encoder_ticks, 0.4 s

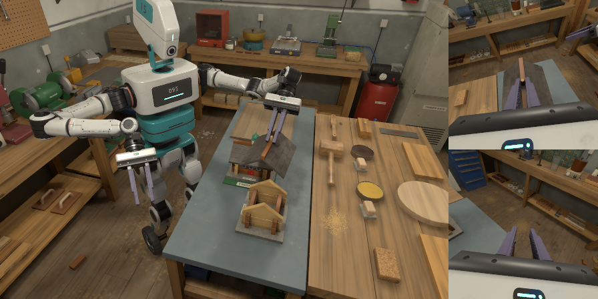R joints 108 70 -104 124 -134 76 81, 556 -365 206, 74 -27 -61, -34 -94 0, 36. L joints 87 21 -43 53 -93 83 -34, 682 84 322, 35 -69 -64, -89 -45 0, 13. Torso joints 390. Base. Camera 1220 -575 881, -63 51 -59, 63 78 1
3279,2844,861,3463,519,2916,2967,36,3039,2281,1559,2652,992,2987,1657,13,390,0,0,2048

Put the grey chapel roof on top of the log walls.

3279,2844,861,3463,519,2915,2967,36,3018,2260,1543,2640,970,2942,1664,0,390,0,0,2048
